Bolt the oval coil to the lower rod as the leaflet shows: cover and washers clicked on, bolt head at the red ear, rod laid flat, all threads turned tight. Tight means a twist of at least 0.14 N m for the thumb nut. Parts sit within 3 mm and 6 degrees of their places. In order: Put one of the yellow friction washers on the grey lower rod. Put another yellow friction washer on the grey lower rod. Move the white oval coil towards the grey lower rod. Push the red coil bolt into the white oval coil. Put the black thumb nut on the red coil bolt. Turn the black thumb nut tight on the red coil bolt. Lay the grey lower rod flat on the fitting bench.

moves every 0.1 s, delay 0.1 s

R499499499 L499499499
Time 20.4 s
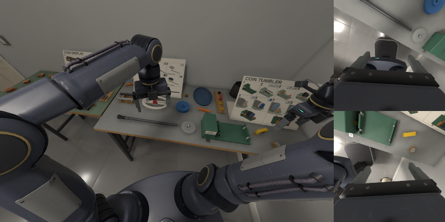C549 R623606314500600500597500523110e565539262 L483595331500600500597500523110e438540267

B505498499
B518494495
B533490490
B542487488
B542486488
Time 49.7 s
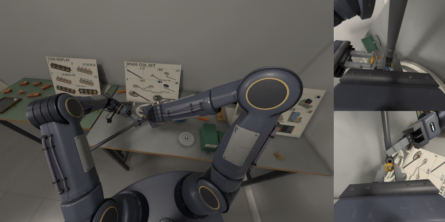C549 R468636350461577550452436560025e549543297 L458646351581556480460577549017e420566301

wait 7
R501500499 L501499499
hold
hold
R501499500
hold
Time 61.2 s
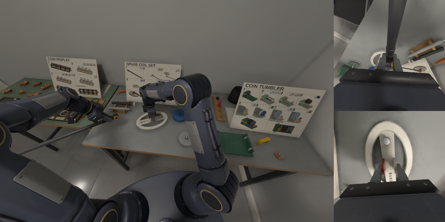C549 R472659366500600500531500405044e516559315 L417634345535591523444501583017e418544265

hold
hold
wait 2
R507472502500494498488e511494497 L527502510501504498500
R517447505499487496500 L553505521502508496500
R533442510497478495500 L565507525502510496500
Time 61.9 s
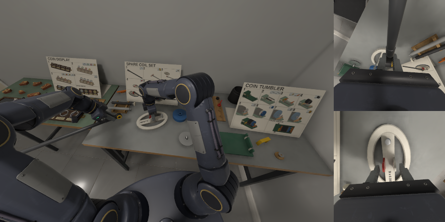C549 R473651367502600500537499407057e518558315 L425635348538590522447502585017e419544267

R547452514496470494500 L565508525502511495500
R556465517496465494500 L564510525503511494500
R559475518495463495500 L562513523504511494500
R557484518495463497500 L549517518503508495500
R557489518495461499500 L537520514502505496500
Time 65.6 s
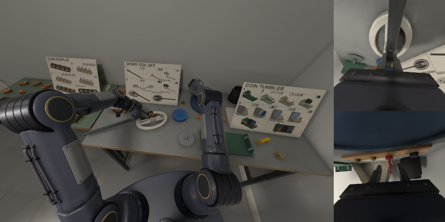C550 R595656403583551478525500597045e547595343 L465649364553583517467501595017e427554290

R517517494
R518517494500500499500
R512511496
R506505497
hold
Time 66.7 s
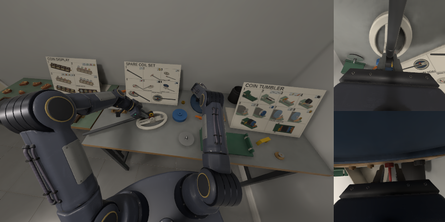C550 R602663401584550478525500597025e550598344 L465649364553583517467501595017e427554290

hold
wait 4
R488476498504501503500e502480494 L500501499500501500500
R473456497508502507500 L501502499501502500500
R452461495513505512500
R436480494516507516500 L499500498
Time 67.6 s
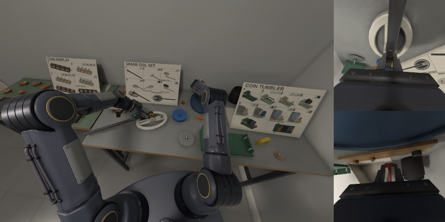C550 R596654401581555480526496596024e550589341 L465650364554583517469501595017e426555291

R428493495519509519500 L499503499
R426499496520511522500 L499506499
R425502496520514524500 L500508499
R424503496520515526500 L500510499
R422503496520516529500 L499511499
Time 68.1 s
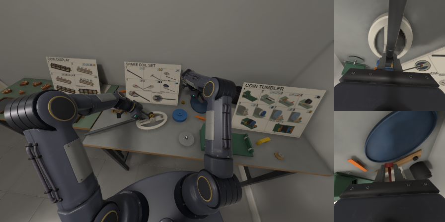C550 R560650399554584492548477585024e547573332 L465653364554583517469501595017e426556292

R421503496519518530500 L499511499
R422503496516519531500e509488489 L500510498500500501500
R423503497514518532500e509492492 L500508498
R423503497512518532500e506495494 L500504499
R421502496510518532500
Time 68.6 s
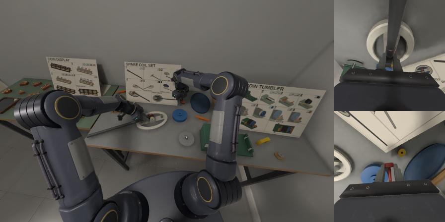C550 R519652398505599513581489558024e550564325 L465658364553583517469501595017e426558295

R422503496508516531500
R424504496506515530500
R427507495504513528500
R433509492503511524500
R451510485502508518500
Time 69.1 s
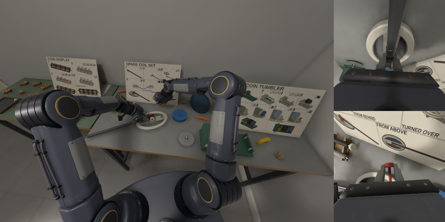C550 R478654396460586530589530533024e547564326 L465659364553583517469501595017e426558295

R470510479501505512500
R488508478
R499506481500500502500
R503503489500500501500
hold
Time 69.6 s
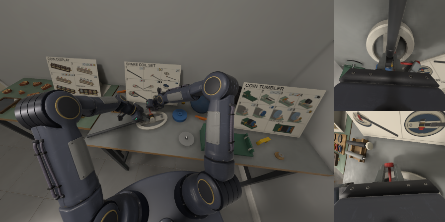C550 R464658386447577535585546527024e543564326 L465659364554583517469501595017e426558295

hold
hold
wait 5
R501498497
R502497495
R502497494
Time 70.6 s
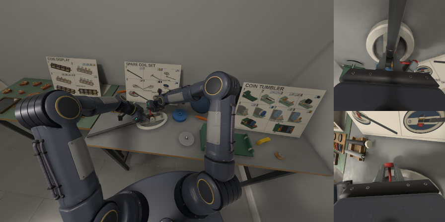C550 R464658385447577535584547526024e543564326 L465659364553583517469501595017e426558295

R501498494
R501499494
R502499494
R502499494
R502499494
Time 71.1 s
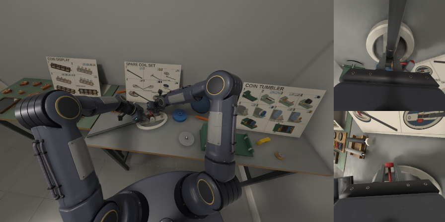C550 R465658383447577535584547526024e544562324 L465659364553583517469501595017e426558295

R502499494
R501499494
R501499494
R502499494
R502499494
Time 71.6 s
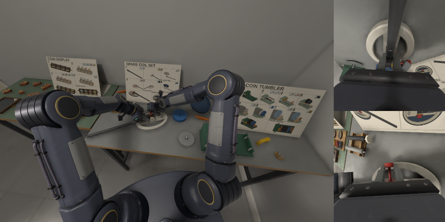C550 R466658380447577535584547526024e544561323 L465659364553583517469501595017e426558295

R502499494
R502499494
R502500494
R502500494
R502499494
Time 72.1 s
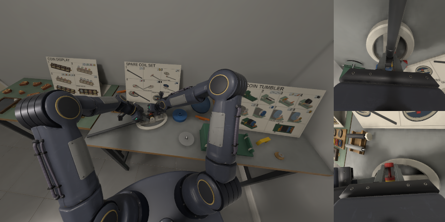C550 R467658377447577535584547526024e544559321 L465659364553583517469501595017e426558295

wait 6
R501500499
hold
hold
hold
hold
R500499498501499500510
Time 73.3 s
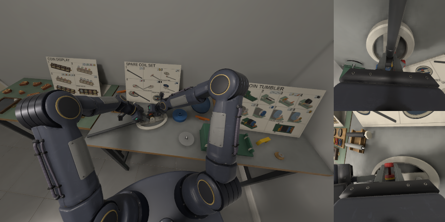C550 R468658376446577535584547526024e545559321 L465659364553583517469501595017e426559295

hold
R501499499500500500500
hold
hold
hold
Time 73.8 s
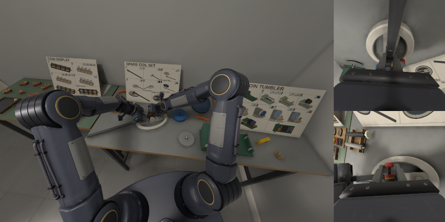C550 R468658376446577535584547527034e545559321 L465659364553583517469501595017e426558295

R499500500499499500500
R496500507493496498500
R494501514486492495500
R494501517483490494500
R495500514484490495479
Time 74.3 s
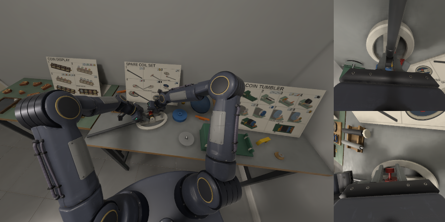C550 R466658380448583520584546527034e547564326 L465659364553583517469501595017e426558295

R497499508489494497500
R499499501496498499500
hold
hold
hold
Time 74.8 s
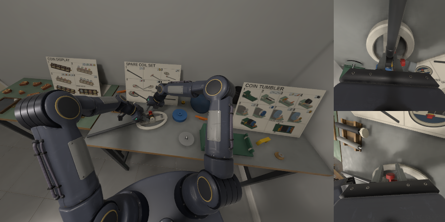C550 R465658383450586506584547527034e546572332 L465659364553583517469501595017e426558295

hold
hold
hold
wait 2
R502499495
R503499490 L500500499
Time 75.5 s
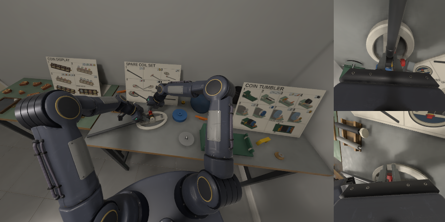C550 R465658383450586506584547527013e546572332 L465659364553583517469501595017e426558295

R504499487 L500500499500500500500
R504500487
R504500488 L500499499500500500500
R503499491
R502499494
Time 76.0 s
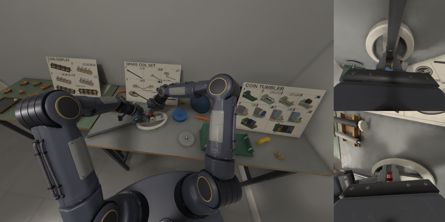C550 R467658378450586506584547527013e548569330 L465659364554583517469501595017e426559295

L500499499500500499523
hold
hold
hold
hold
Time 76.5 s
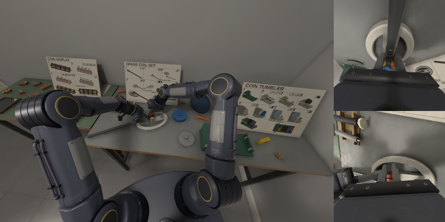C550 R467658377450586506584547527013e549568329 L465659364554582517469501595035e425559295

hold
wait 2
R515482515502496496531 L492486498504510502500
R532467529505492492500 L484473498509520503503
R550467531509487488500 L485472500513528503500
R562479524511483484500e516494492 L491481503514533502500
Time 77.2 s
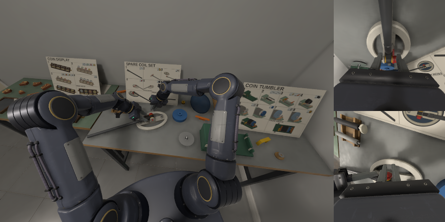C550 R474652383455589506585541534013e551567328 L462653364555582514483495598040e423557293

R570487521511479480500e515495493 L496487507515536501500
R570492519510477478500e511496494 L497490509516535500500
R572494519510475476500e508497495 L498491511517535499500
R572495518508473474500e506499497 L500492511517535498500
R571496518506473473500 L502494512516535497500
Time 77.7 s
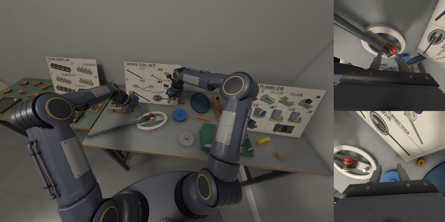C550 R509645394485598512572503569044e558564323 L459646368559581501543467584043e418563297

R570496518504473473500 L503496513517534496500
R570497518501472473500 L507502513517533495500
R571497518498473472500 L510508510516531495500
R570498518496474472500 L511513505510519497500
R570497518495475472500 L509514500
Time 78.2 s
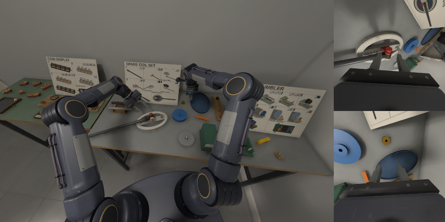C550 R546643404524595519523475594044e560564323 L461646375561578488577444531043e417576307

R570498517494477473500 L506509498
R570501518493479474500
R566506518492482477500e508519513
R559511516492486480500e509522514 L499499499
R546516512494490485500
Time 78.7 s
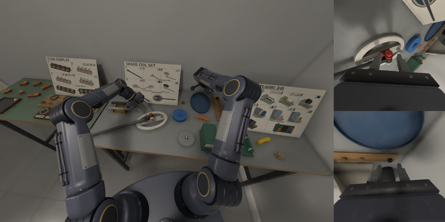C550 R583644414557579524475489596044e563570327 L464650375561578487578443525043e418578309

R530519509496493491500
R518519506499496495500
R509516503
R503509500
R500503499500500500500
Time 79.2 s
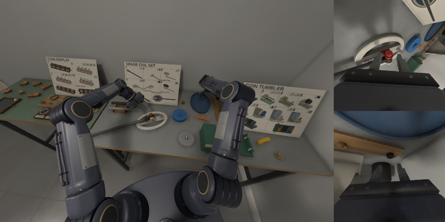C550 R599654419566570526463500593044e566579332 L464650375561578487578443525043e418578309

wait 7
R499498499
L499499499
hold
hold
hold
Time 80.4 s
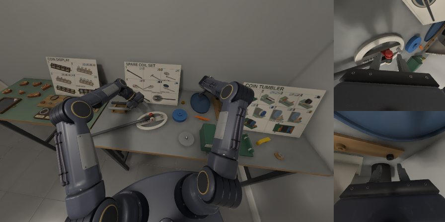C550 R599654419566571526463500593044e566579332 L464650375561578487578443525043e418578309

R505508502 L508509496
R510517505 L516519493500500499500
R511519505 L516519494
R509514504 L510512496
R506509503500499500500 L505505497
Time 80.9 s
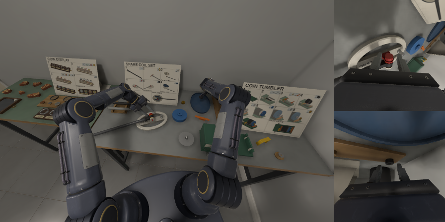C550 R603661421566571526464500593044e566584335 L469657373562578487578442525043e419579310

R504507502
hold
R500500499
hold
R500498499500500500460 L499499499500500500460
R500499499500500500460 L499499499500500500460
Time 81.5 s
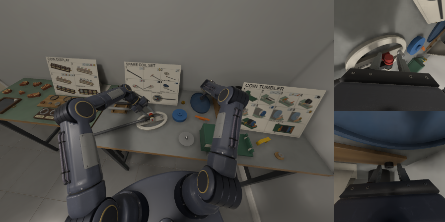C550 R604664422566571526463500593044e567587336 L470658373562578487578442525043e419580310

R499499499501500500460 L499499498500500500460
R499499498501500500462
L499499499501500500465
hold
L500500499500500500500
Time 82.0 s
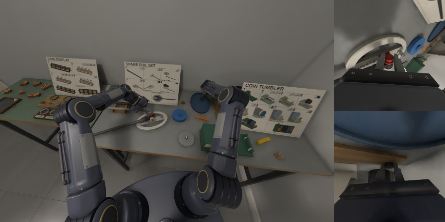C550 R604664422566571527463500593025e567587336 L470657373562578487578442525024e419580310

hold
hold
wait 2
R489475493502502502500
R477455485506504505500
R461458475510506509500
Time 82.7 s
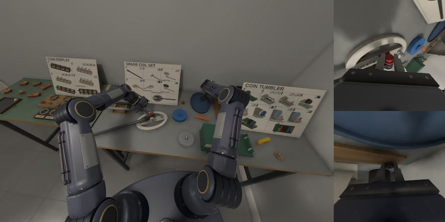C550 R603661421565571527464498593025e567584334 L470658373562578487578442525024e419580310

R449477467513508512500e496460472
R441487463516510514500e495463471
R441493463516511516500
R439497462517513519500
R439499462518514520500
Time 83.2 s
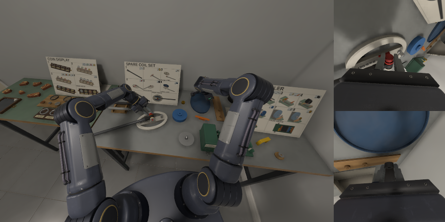C550 R577648405554576537481468593025e564562319 L470657373562578487578442525024e419580310

R439499462518514521500
R438500462517514523500
R438500462516515524500
R439501463515515525500
R437501462515515526500e493492489
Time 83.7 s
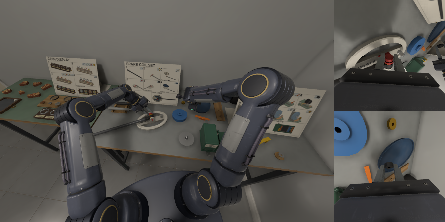C550 R545648386534579550522441578025e560551307 L470657373562578487578442525024e419580310

R439501462514514525500
R439501462513514525500
R439502462512514526500
R440504463510512525500
R441505463508511523500
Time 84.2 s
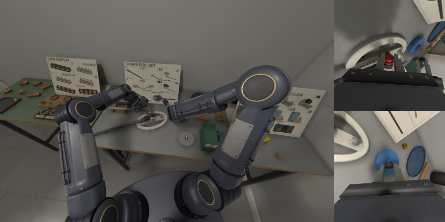C549 R513648366513576564567446551025e554547304 L470657373562577487578442525024e419580311

R441507464507510522500
R443510467506509520500
R451513478504507516500
R462514492503505511500
R476514503
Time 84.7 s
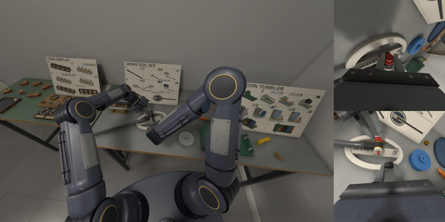C549 R483653350498569572590470532025e534552312 L470657373562577487578442525024e420580311

R489511509 L500499499
R497506508500500501500
hold
hold
hold
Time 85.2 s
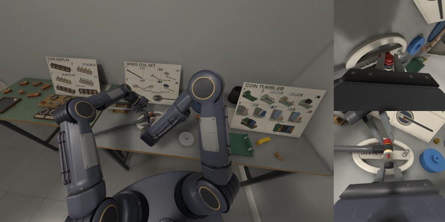C550 R476658352496568573592474529025e527557317 L470657373562578487578442525024e420580310

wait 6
R501500499
hold
hold
hold
R499500503
R498500506500500499500
R498501507
R498501506
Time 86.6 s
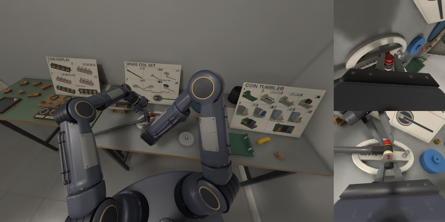C550 R476658354496568573592474529025e527557317 L470657373562578487578442525024e420580310

R498500505
R499499504
R499499504
R499499504
R499500503
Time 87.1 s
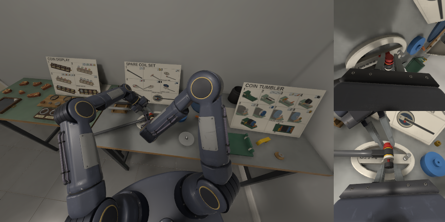C550 R475659357496568573592473530025e527558318 L470657373562578487578442525024e420580310

R500500502500500501500 L500499499501500499500
R500500502498500505500 L500499499502501495500
R500500502497500511500 L501499498503501491500
R499500501495500515500 L501499498504501487500
R499500500494501517500 L501499498504501486500
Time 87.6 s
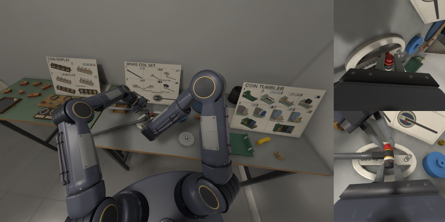C550 R475659358491569571593481530025e530558319 L470657374567574489574437524024e417581310

R499500500495501516500 L501499498504501486500
R500500499496500513500 L502499497504501488500
R502500496497500508500 L501499497
R503499493499501503500
R502499494500501501500
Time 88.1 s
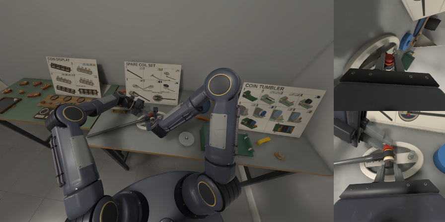C550 R474659357474571566595507531025e541558320 L470657373581558494558421519024e408586309

R501500495
hold
hold
hold
R501499499
R500499500500500500510
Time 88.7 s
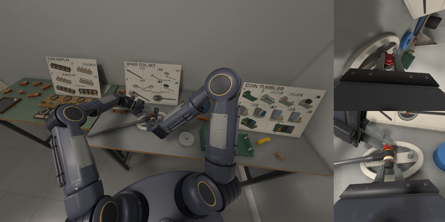C550 R474659357473570566595508530025e541558320 L471657373581558492559421518024e408586309

R500500501500500500504
hold
hold
hold
hold
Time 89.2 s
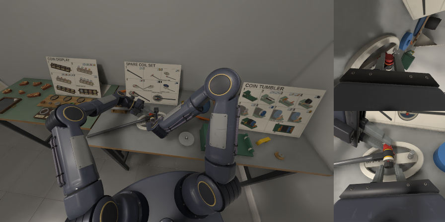C550 R474659357473571566595508530029e541558320 L470657373581558493559421519024e408587309

R500499499499500499500
R501499500493500497500
R501499501487499496500
R500498501484499495500
R500498500483499495500
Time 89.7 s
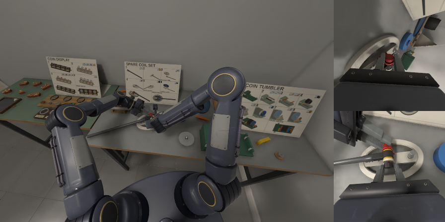C550 R475659358476580556595507530029e542556318 L470657373581558493558421519024e408586309

R500498500484499495500
R500498499484498495500
R501498498483498495500
R500498498483499495500
R496497498483499494500
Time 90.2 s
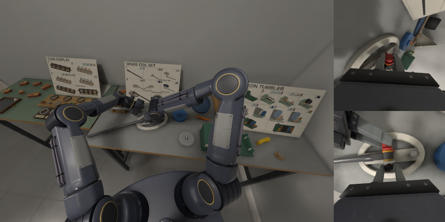C550 R474658358483594529595508530029e546558320 L470657373581558493559421519024e408586309

R493499497484498495500
R493514496490498497500
R496529497e491519517 L501499499500500499500
R505524500
R513508503
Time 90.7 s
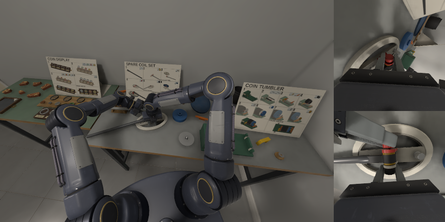C550 R472665357489599510595507531029e543567328 L470657373581558493559421518024e408587309

R513485503
R507470501500501500500
R496474499
R488491496
R488514496
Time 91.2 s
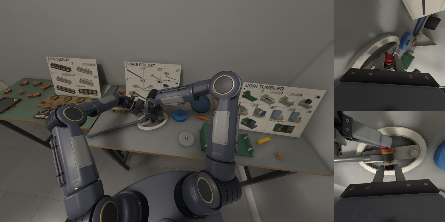C550 R474657358489599510595508530029e547564326 L470657373581558493558421518024e407587309

R494529497
R504525500
R513509502
R513484503e515496496
R507469501
